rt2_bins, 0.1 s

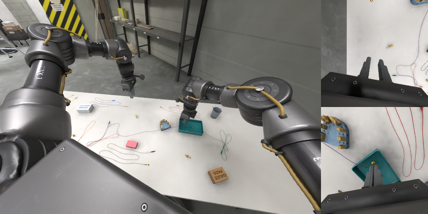R 559 72 45, 0 0 -100, 99 -14 0, 1. L 542 452 140, 1 0 -100, -96 -28 0, 22. Base. Head 26 46. Camera 122 35 604, 62 31 -72, 44 -90 0

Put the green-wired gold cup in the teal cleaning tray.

0 128 128 123 127 128 128 254 128 128 128 128 128 128 203 128 128 128 128 128
